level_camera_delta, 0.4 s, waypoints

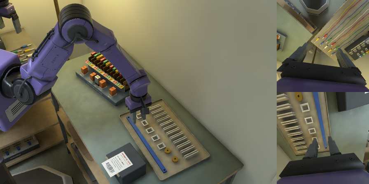R 2 915 796, 0 100 0, -88 0 -47, 36. L -628 752 1237, 0 100 0, -92 0 40, 94. Base. Camera 1018, 0 69 72, 100 0 0

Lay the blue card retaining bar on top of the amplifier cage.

R527552449500500500491 L500500500 B500500500
